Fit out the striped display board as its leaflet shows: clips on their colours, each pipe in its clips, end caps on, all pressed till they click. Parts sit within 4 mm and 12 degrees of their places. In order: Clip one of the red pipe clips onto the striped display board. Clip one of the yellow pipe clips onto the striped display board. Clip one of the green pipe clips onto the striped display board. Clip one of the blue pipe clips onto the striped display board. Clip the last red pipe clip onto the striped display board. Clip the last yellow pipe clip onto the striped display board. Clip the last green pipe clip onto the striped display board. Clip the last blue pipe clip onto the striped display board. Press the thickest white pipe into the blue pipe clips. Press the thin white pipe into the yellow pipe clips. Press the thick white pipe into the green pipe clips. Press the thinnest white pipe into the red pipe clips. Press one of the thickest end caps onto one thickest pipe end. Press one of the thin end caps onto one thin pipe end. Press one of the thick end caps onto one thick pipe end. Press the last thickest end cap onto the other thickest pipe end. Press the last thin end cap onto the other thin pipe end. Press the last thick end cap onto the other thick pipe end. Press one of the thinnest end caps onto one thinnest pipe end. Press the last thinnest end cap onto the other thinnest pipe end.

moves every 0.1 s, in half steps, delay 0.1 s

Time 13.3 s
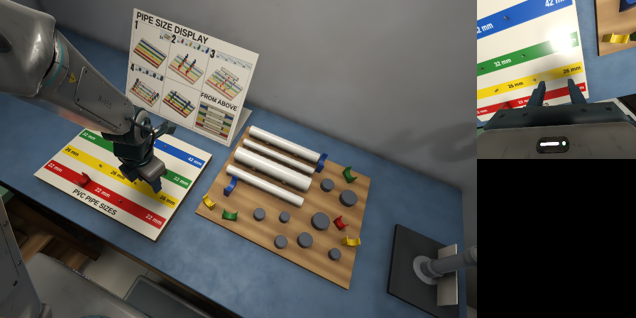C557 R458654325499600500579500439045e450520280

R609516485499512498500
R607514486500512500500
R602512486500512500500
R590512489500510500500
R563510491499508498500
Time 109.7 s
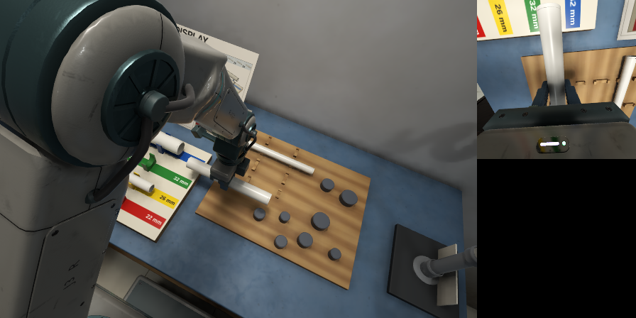C557 R502654331500600500544499590031e479527281

R397494534
R399494538e444496521
R397492538
R396492541
R398494540
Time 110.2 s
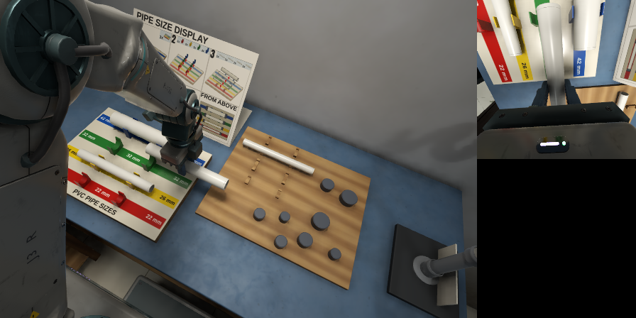C557 R472652341500600500544500590031e461525286

R399494538
R399494538
R397494538
R401494539
R416502533
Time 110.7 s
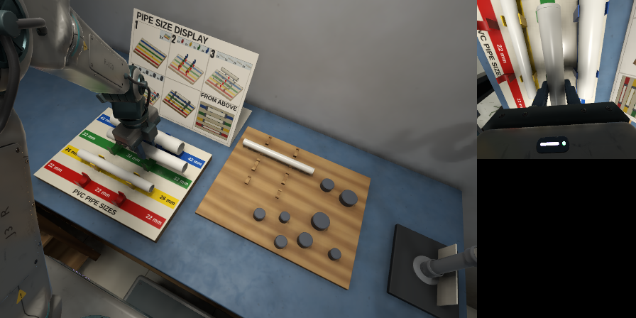C557 R444651351500600500544500590031e448528291

R436512524
R463524515
R485530506
R496522502
hold
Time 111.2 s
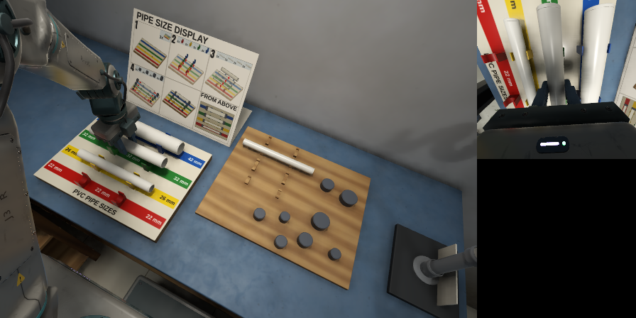C557 R435656355500600500544500590031e444531296

hold
hold
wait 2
R502514499
R500528500
R500530500
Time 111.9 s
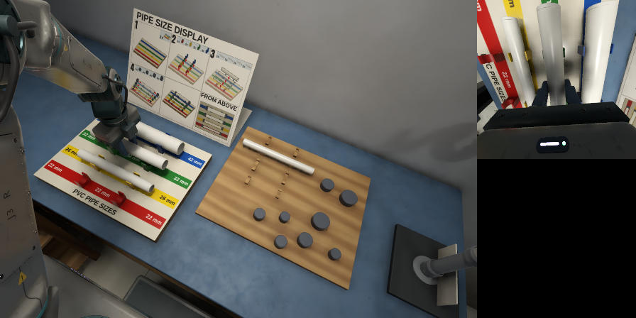C557 R435659355500600500544500590031e444534298

R500522500
R502516499
R502518499
R500518500
R500520500
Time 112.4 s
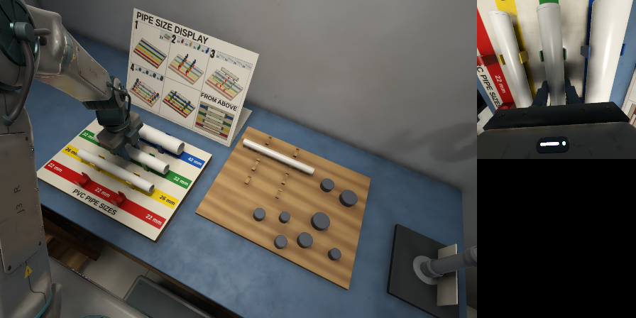C557 R435663355500600500544500590031e443536301

R500522500
R500520500
R500508500
R500498500
R500494500
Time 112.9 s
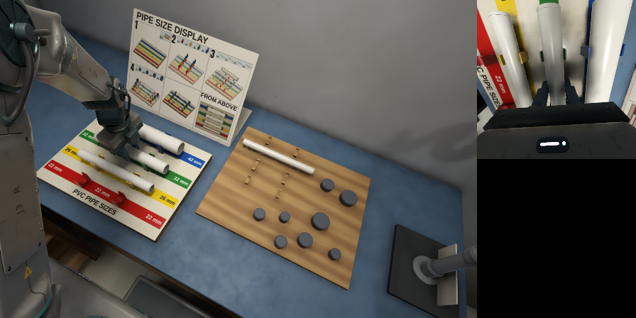C557 R435663355500600500544500590031e443536300

hold
hold
R500498500
hold
hold
hold
R500500500
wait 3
R500500500500500500510
hold
hold
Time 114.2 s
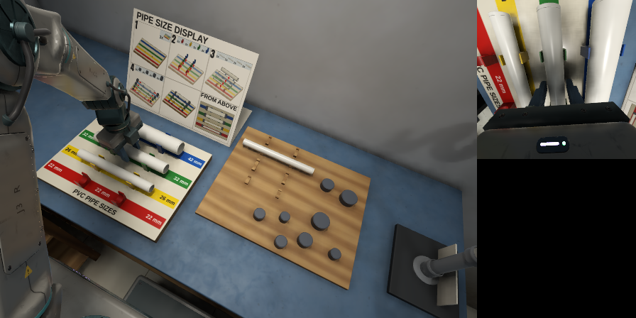C557 R435663355500600500544500590041e443536301

hold
R502494499
R502472499
R506448498
R521430498
R542430498
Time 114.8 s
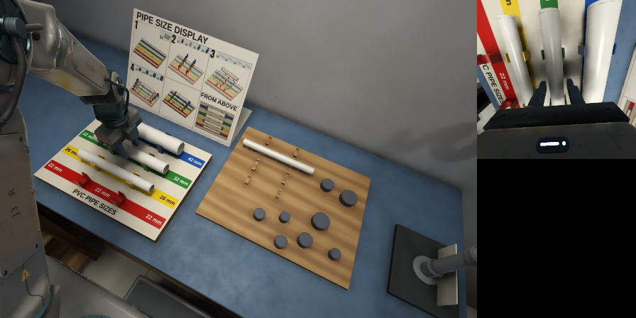C557 R436656355500600500543500590041e445531295

R573454498
R594482498500500500494
R605502498
R609508496
R609510496
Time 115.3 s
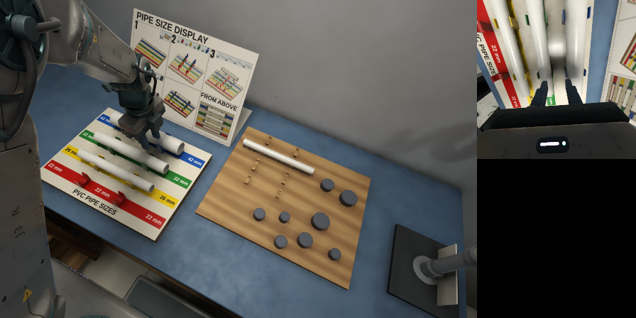C557 R458648354500600500543500590035e457528291

R609510496
R609512496
R609512496
R610510500
R609510502
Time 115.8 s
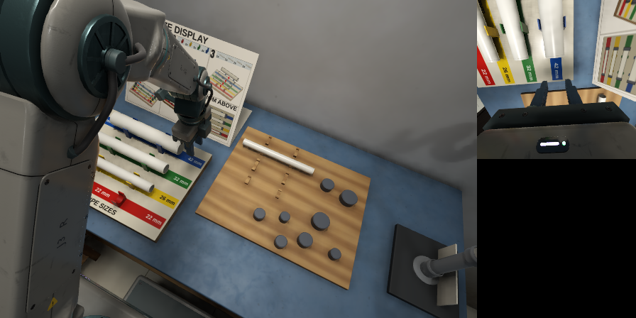C557 R487651354500600500543500590035e472532292

R608510509e548532512
R606512517
R602512527
R598512537
R586512551
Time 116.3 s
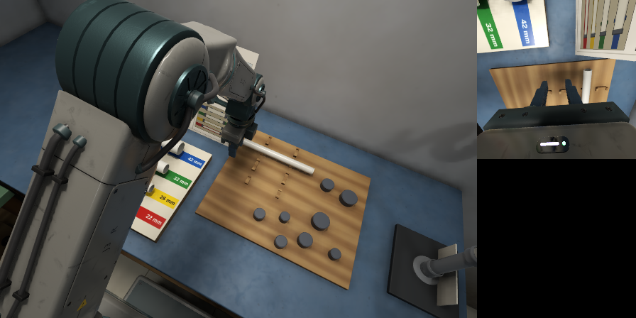C557 R513654358500600500543500590035e484540295

R569510556
R544508549
R523504536
R510502520
R502500506500500500500
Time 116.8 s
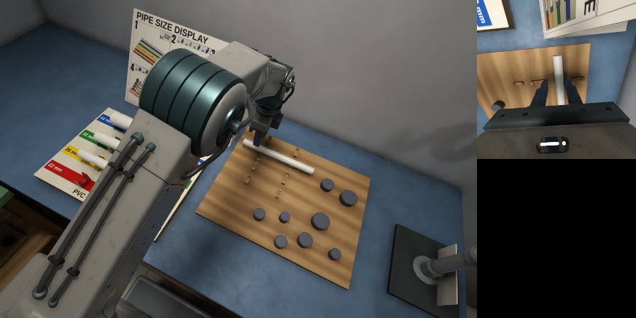C557 R529656371500600500544500590035e492556302

hold
hold
R521504489
R545508479
R567516468
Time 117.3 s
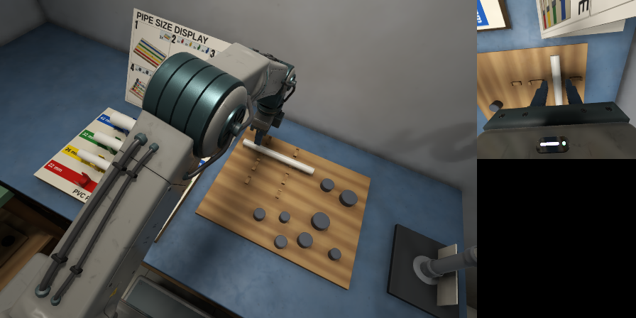C557 R532657369500600500543500590035e495557302

R570526465
R550544475
R525558487
R509552496
R504536498
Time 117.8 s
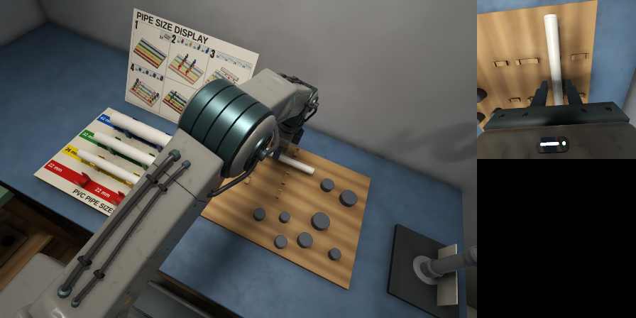C557 R545667363499600500544500590035e502565301

R501518497
hold
hold
R500498500500500500465
hold
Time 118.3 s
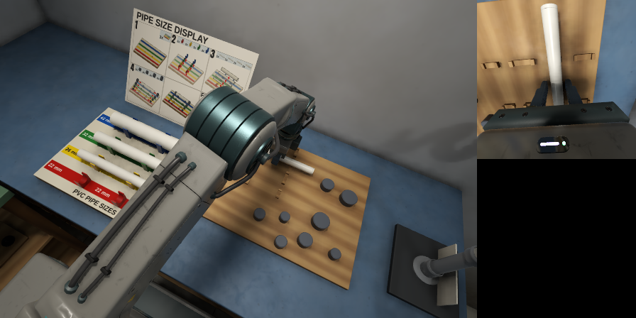C557 R545671363500600500544500590035e503566301

hold
hold
R500496500
R500476500
R500448500
R497422497
